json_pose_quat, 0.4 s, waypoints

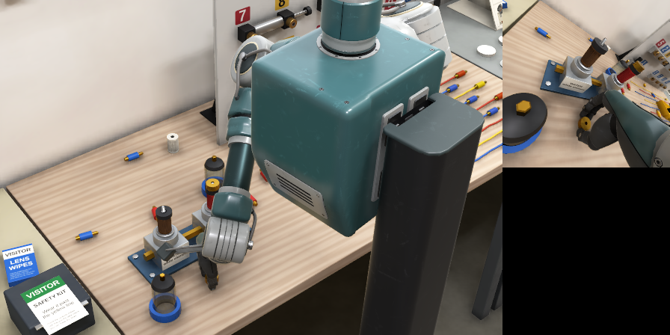R 312 22 14, -1 0 -100, 84 -55 0, 21, tips 15 28 124, 24 63 125, 7 66 125, -10 43 55, -22 42 51. Base. Camera -480 708 1136, 55 -55 -63, -71 -71 1
{"arm": {"position": [0.312, 0.022, 0.014], "rotation": [0.001, -0.879, -0.476, 0.002], "gripper": 0.021, "thumb": [0.015, 0.028, 0.124], "index": [0.024, 0.063, 0.125], "middle": [0.007, 0.066, 0.125], "ring": [-0.010, 0.043, 0.055], "little": [-0.022, 0.042, 0.051]}, "base": [0.000, 0.000, 0.000]}

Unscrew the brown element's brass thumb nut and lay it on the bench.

{"arm": {"position": [0.312, 0.022, 0.024], "gripper": 0.049, "thumb": [0.015, 0.011, 0.124], "index": [0.024, 0.080, 0.125], "middle": [0.007, 0.082, 0.125], "ring": [-0.010, 0.042, 0.059], "little": [-0.022, 0.040, 0.054]}, "base": [0.000, 0.000, -0.001]}
